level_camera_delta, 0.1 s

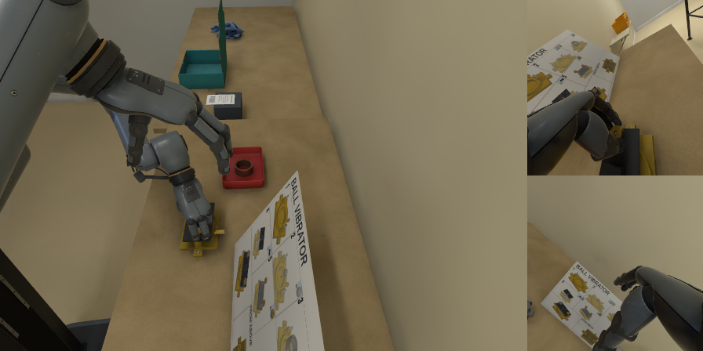R -117 304 374, 0 100 0, 99 0 13, 96, tips 17 -13 122, 29 106 123, 6 107 125, -18 107 121. L -177 712 566, 1 100 0, -56 1 83, 19, tips 15 -27 123, 25 -62 124, 6 -63 124, -14 -43 56. Base. Camera 778, 0 68 74, 100 1 0

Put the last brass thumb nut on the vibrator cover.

R501500498500500500500t500500500 L499503498500548501485t503482495i499507498m500506498r500500500 B500500500
